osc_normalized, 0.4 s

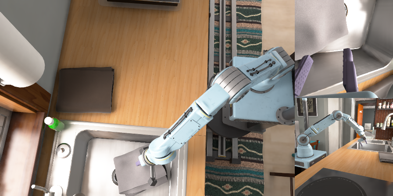R 608 464 971, 44 25 -86, 79 35 51, 55. Base. Camera 569 486 2057, 3 -27 -96, -100 -9 0

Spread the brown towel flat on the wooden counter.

[0.279, -0.347, 0.285, 0.117, -0.018, -0.317, -0.52, 0.000, 0.000, 0.000]
